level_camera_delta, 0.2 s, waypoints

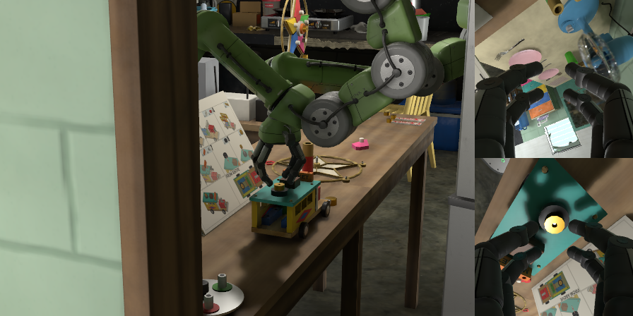R 90 535 1729, -3 99 11, -96 0 -27, 34, tips 18 -25 146, 18 25 146, -18 25 146, -18 -24 146. L -226 354 1640, -65 71 28, -68 -38 -62, 25, tips 18 20 147, 18 -21 147, -18 -20 146, -18 20 147. Base. Camera 677, 0 27 96, 100 1 0

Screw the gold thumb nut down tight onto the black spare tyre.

R493500497500449500499t500500500i500500500m500500500r500500500 L500500500500500500501t500500500i500499500m500501500r500500500 B500500500
